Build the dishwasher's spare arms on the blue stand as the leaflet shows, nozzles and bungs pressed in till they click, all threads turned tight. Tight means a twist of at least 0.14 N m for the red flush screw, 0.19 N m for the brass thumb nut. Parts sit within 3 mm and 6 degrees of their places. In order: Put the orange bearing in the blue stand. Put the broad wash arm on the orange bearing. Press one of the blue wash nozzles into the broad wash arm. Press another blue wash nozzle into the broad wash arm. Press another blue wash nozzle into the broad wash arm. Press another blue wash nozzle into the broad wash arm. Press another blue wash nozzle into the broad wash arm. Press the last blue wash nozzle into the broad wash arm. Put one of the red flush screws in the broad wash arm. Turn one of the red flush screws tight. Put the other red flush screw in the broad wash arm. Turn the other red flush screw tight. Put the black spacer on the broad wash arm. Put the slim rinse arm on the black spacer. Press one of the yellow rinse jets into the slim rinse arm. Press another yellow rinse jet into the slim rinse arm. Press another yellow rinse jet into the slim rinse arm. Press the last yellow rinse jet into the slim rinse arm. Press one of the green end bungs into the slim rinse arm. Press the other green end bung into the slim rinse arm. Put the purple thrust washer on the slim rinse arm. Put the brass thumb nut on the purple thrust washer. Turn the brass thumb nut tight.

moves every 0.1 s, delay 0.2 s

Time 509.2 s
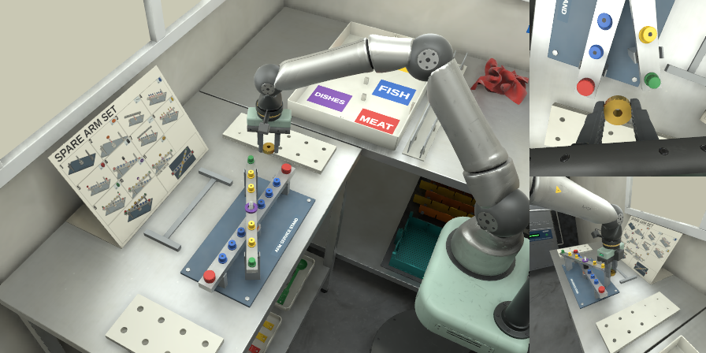C547 R504739499500600500400500503031e589654483

R486498443499479500500
R486509444500480500500
R487513447500481501500
R490512458500485501500
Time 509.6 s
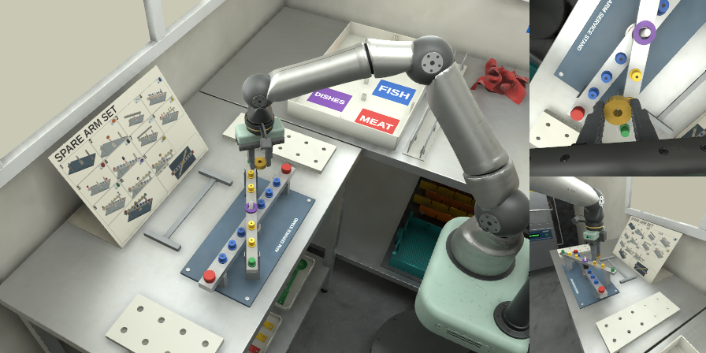C547 R497732472500600500406500467031e584652474

R493508471500490500500
R496505484499495500500
hold
hold
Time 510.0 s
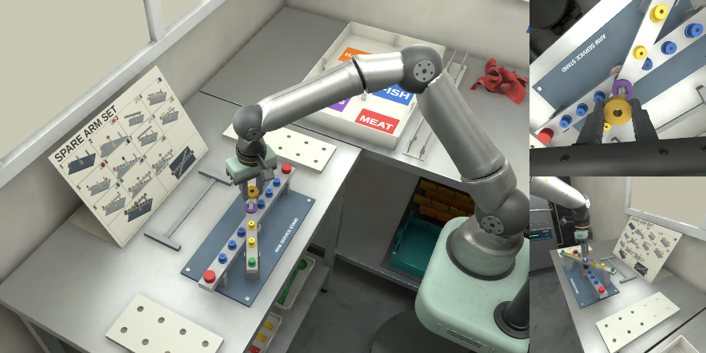C547 R494736456500600501414500449031e579653470

R500499500
hold
hold
R500504500
R500507500
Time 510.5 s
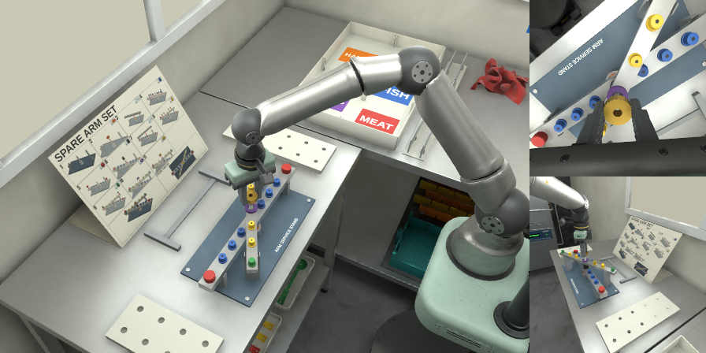C547 R493737454500600500414500448031e579653470

R500508500
R500508500
R500509500
R500509500500503500504
